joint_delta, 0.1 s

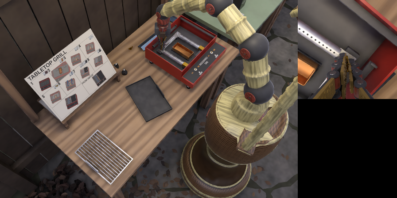R joints 23 29 29 77 0 44 -139, 629 -251 912, 1 0 -100, 90 43 1, 2. Torso joints 247. Base. Camera 184 793 2218, 23 -44 -87, -89 -45 0

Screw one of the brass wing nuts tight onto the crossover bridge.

R500501499498497502797498 B500500500
